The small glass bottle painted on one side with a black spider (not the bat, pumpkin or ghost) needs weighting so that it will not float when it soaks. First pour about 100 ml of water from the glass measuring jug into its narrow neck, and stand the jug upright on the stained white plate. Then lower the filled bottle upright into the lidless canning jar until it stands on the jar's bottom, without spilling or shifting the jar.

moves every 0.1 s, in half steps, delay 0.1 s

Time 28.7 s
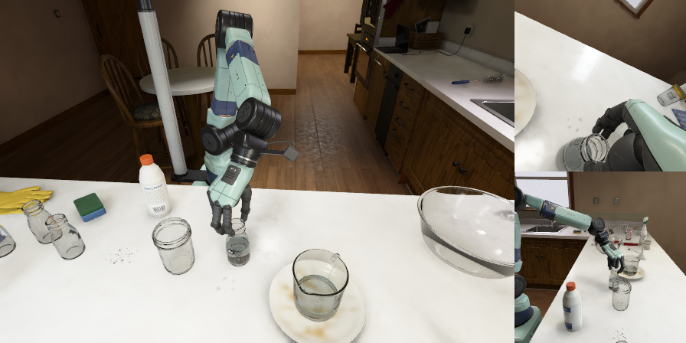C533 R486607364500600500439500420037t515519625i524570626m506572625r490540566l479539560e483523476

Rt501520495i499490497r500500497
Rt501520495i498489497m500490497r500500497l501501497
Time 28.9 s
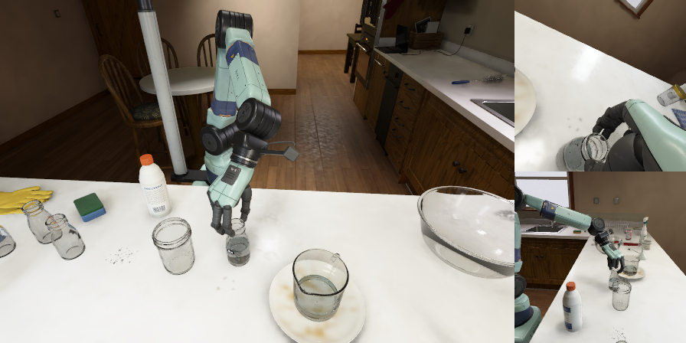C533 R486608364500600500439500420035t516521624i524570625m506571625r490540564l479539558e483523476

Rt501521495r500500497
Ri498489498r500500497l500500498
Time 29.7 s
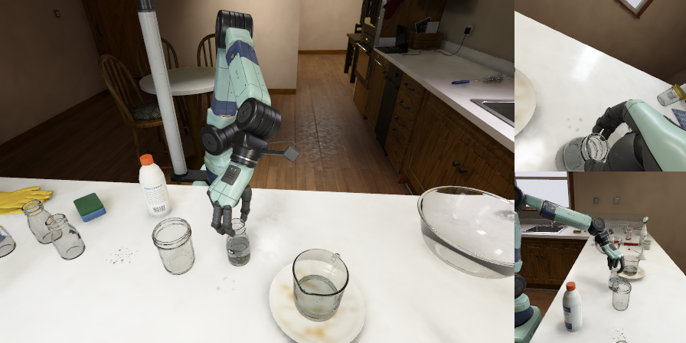C533 R486607364500600500439500420034t516521624i524570625m506571625r490541557l478541552e483523476

R498462500
R494442500
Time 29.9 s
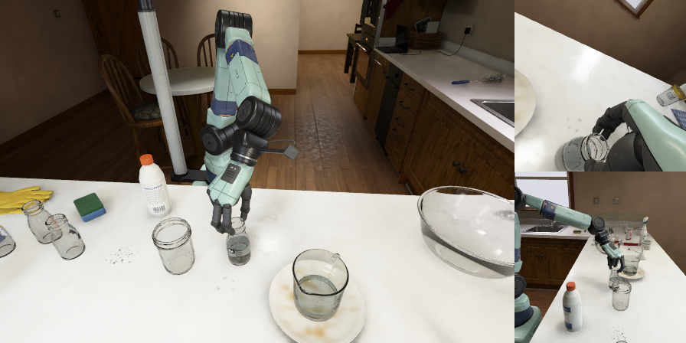C533 R486606364500600500439500420034t516521624i524570625m506571625r490541557l478542551e483523476

R482418498500504500500r500502499
R470402497500506500500
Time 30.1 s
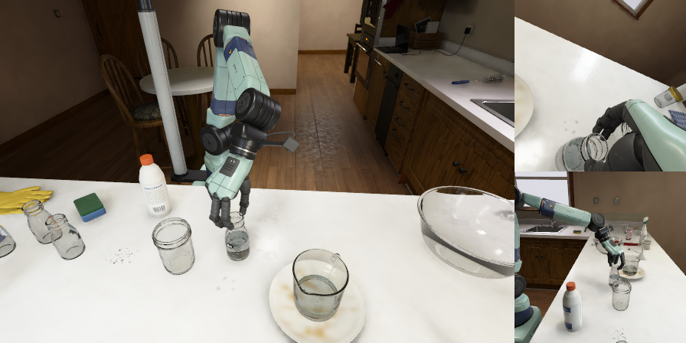C533 R485601364500600500439500420034t516521624i524570625m506571625r490541556l478542551e481522478

R456390495500510500500
R444388493500512500500
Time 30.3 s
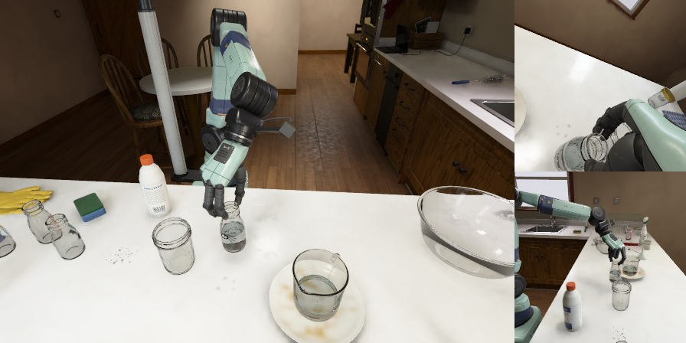C533 R482592364500600500438500422034t516521624i524570625m506571625r490543556l478542551e479522479

R428398492500516500500
R414416490500518500500
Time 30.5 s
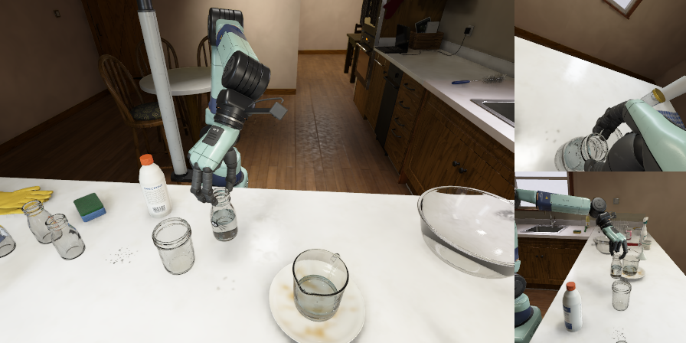C533 R478582363500600500435500424034t516521624i524570625m506571625r490543556l478542551e477521480

R402444490500520500500
R400470491500522502500
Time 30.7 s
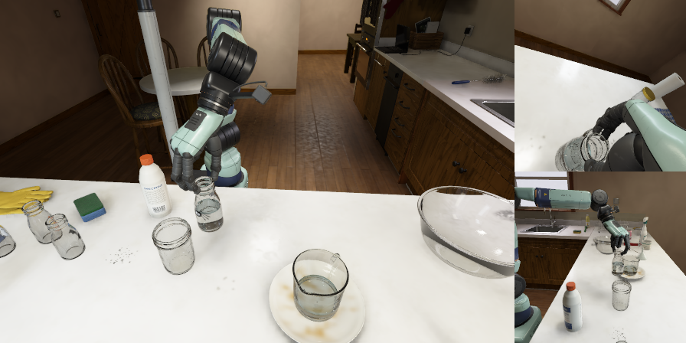C533 R470575363500600500431500428034t516521624i524570625m506571625r490543556l478542551e475521480

R406490490500520502500
R420500492500518502500
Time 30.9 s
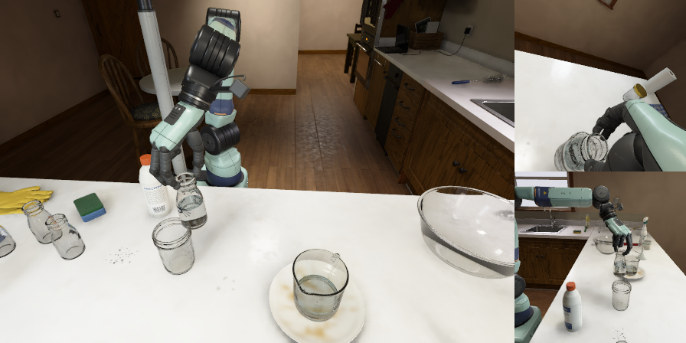C533 R461573362500600500426500433034t516521624i524570625m506571625r490543556l478542551e475521479

R442502493500512500500
R462502495500508500500
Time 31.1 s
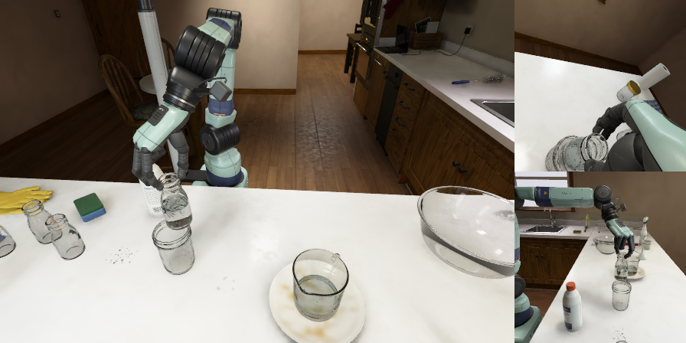C533 R454573361500600500423500437034t516521624i524570625m506571625r490543556l478542551e476521477

hold
hold
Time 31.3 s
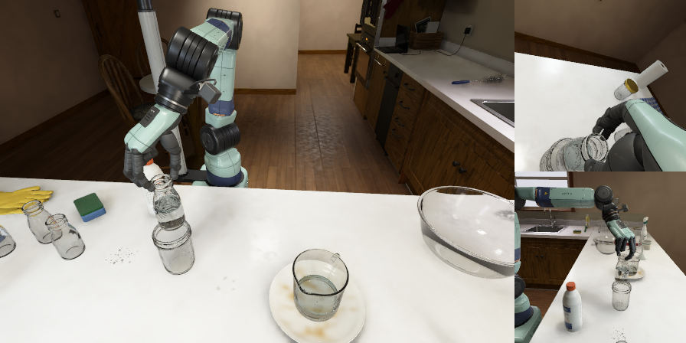C533 R451574361500600500421500438034t516521624i524570625m506571625r490543556l478542551e476522476

hold
hold
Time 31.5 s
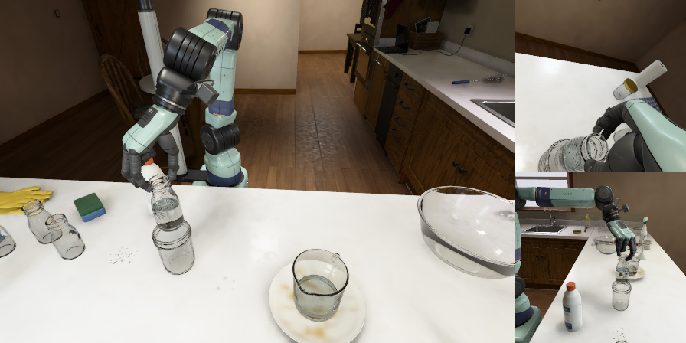C533 R451574361500600500421500438034t516521624i524570625m506571625r490543556l478542551e476522476

hold
hold
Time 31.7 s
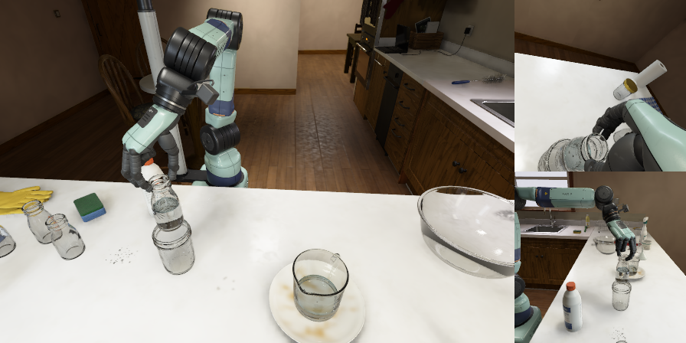C533 R451574361500600500421500438034t516521624i524570625m506571625r490543556l478542551e476522476

hold
R496508500502500500500
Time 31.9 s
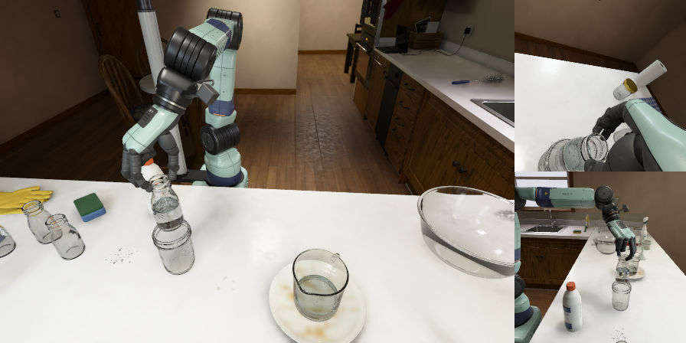C533 R451574361500600500421500438034t516521624i524570625m506571625r490543556l478542551e476522476

R494520498504500500500
R494542498
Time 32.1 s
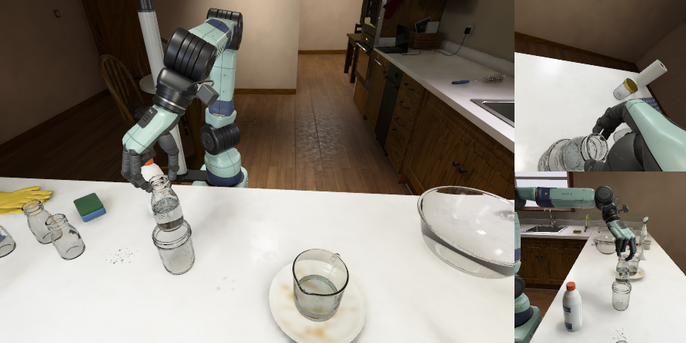C533 R450574361500600501421500438034t516521624i524570625m506571625r490543556l478542551e476522476

R498560498
R500574500
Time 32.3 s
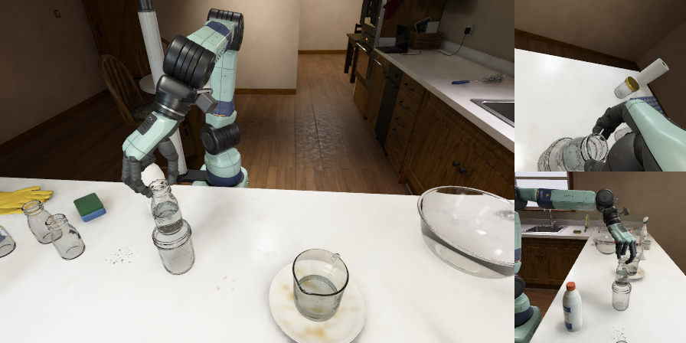C533 R450578361500600502421501438034t516521624i524570625m506571625r490543556l478542551e477522475

R500578500
R500580500
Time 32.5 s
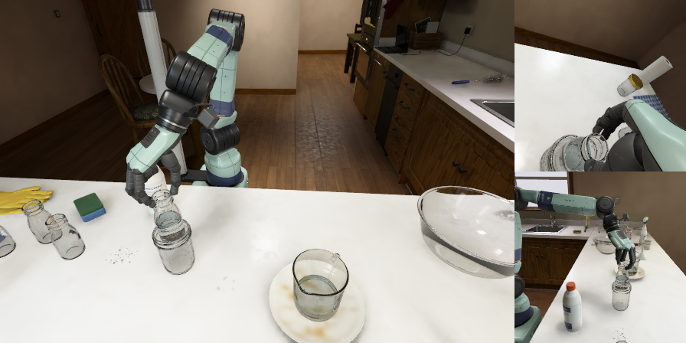C533 R450585361500600502421501438034t516521624i524570625m506571625r490543556l478542551e478522474

R498580500
R500574500
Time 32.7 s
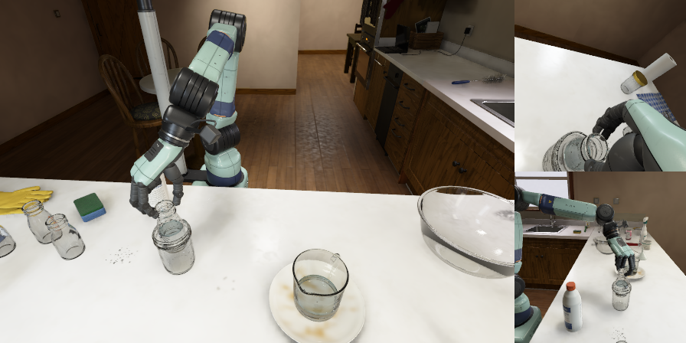C533 R450592361500600502421501438034t516521624i524570625m506571625r490543556l478542551e479523473

R500566500
R500550500
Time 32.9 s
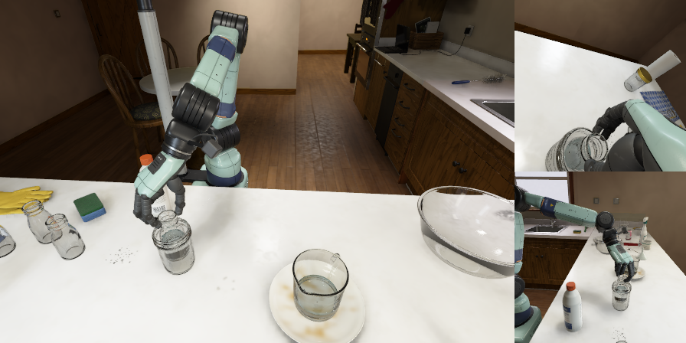C533 R450597361500600502421501438034t516521624i524570625m506571625r490543556l478542551e480523472

R498536500
R500522500
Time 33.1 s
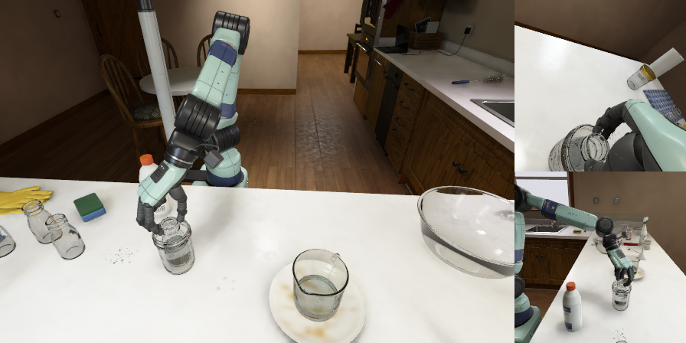C533 R450603361500600502421501438034t516521624i524570625m506571625r490543556l478542551e481524470

R500514500
R500508500
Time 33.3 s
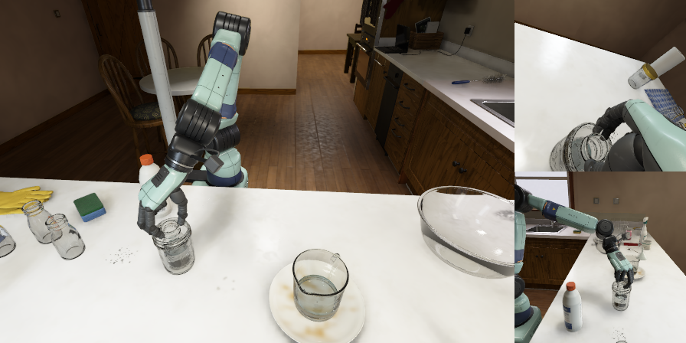C533 R450605361500600502421501438034t516521624i524570625m506571625r490543556l478542551e482524470

hold
R500500500
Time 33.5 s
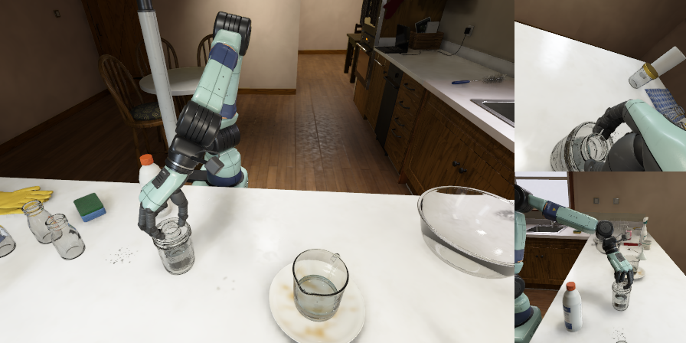C533 R450606361500600502421501438034t516521624i524570625m506571625r490543556l478542551e482524469

hold
hold
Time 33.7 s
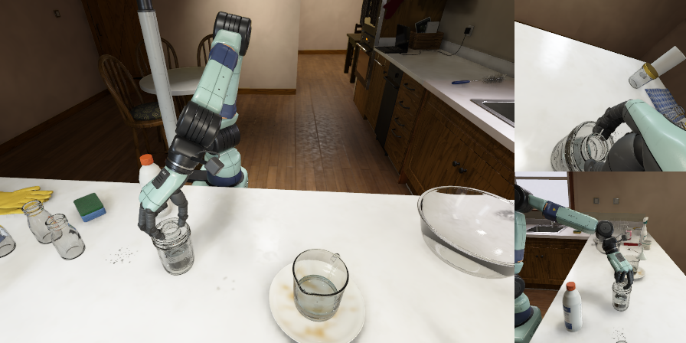C533 R450606361500600502421501438034t516521624i524570625m506571625r490543556l478542551e482524469

R500500500
R500502500
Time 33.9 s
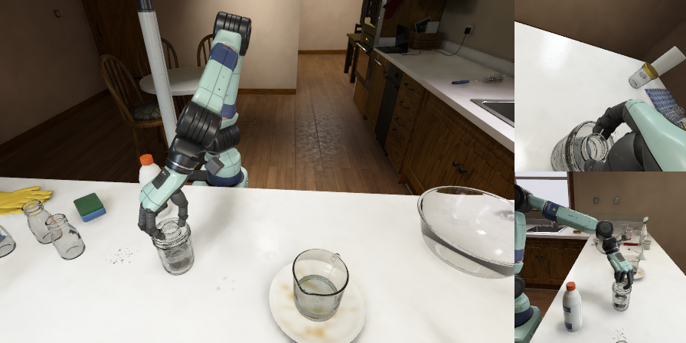C533 R450606361500600502421501438034t516521624i524570625m506571625r490543556l478542551e482524469

hold
hold
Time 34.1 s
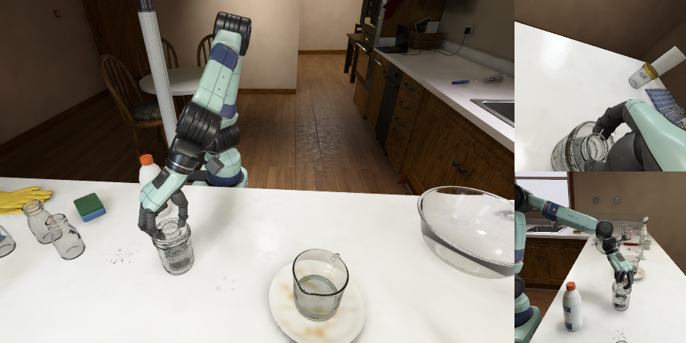C533 R450606361500600502421501438034t516521624i524570625m506570625r490543556l478542551e482524469

R500502500t501512498i499494499m500494498
Rt499500500i500499500m500499500
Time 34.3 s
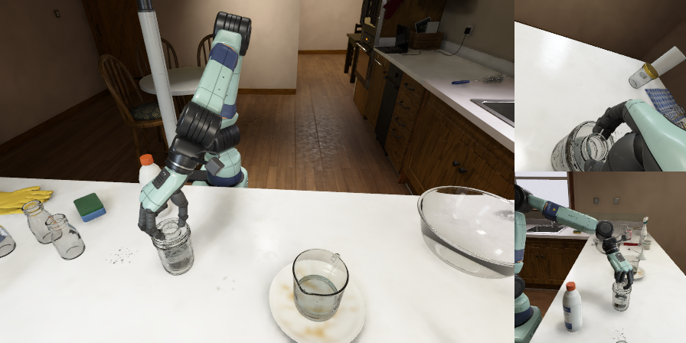C533 R450606361500600502421501438034t516521624i524570625m506570625r490543556l478542551e482524469

Rt500498500i500502500m500502500
R500502500502500500500t500496500i500504500m500505500
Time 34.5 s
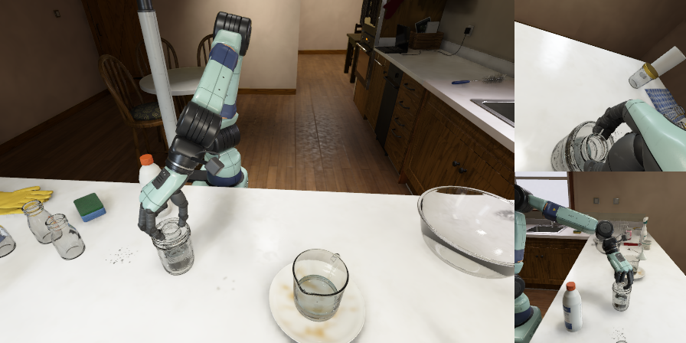C533 R450606361500600502421501438035t516520625i524570626m506570625r490543556l478542551e482524469

hold
hold
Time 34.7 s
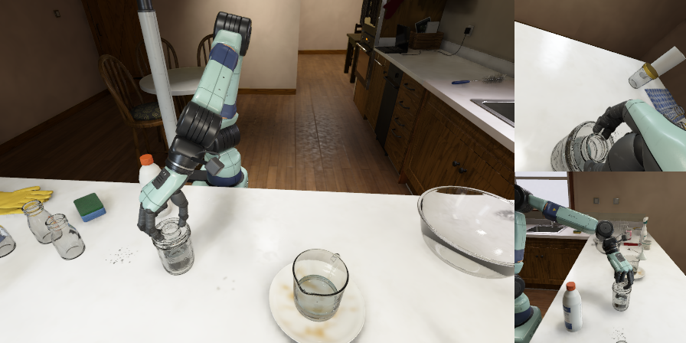C533 R450606361499600502421501438037t516520624i524573625m506571624r490543556l478542551e482524469

Rt500496500
Rt500495500i500501500m500505501
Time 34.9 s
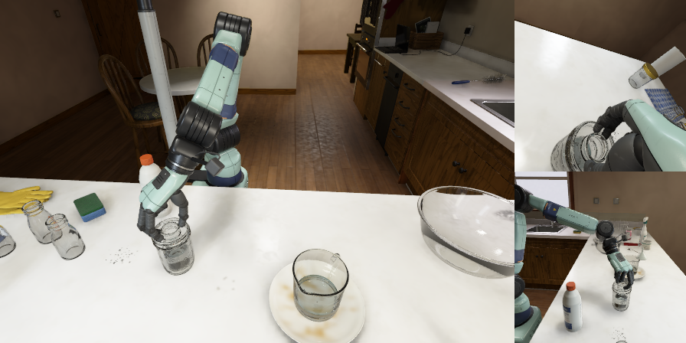C533 R450606361499600502421501438038t516520624i524573625m506572624r490543556l478542551e483524469

Rt500494500
Rt500493500i500502500m500506502
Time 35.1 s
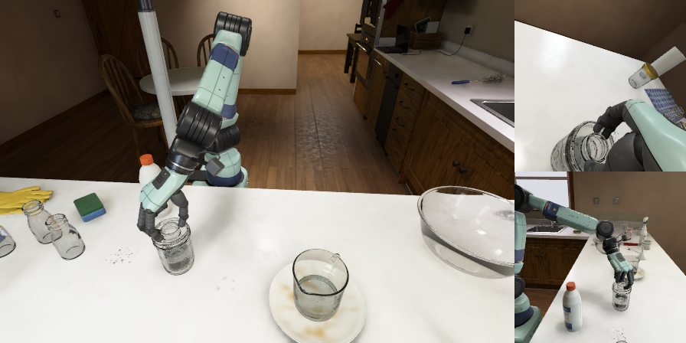C533 R450606360499600502421501438038t516520624i524574625m506572624r490543556l478542551e483524469

R500498502m500507502
R500490502t500492500
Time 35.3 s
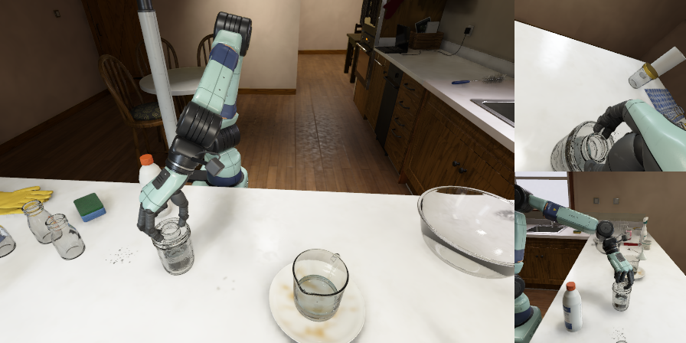C533 R450606360499600502421501438038t516520624i524574625m506572625r490543556l478542551e483524469

R500474500t500491501m500508502
R500454500t500491501
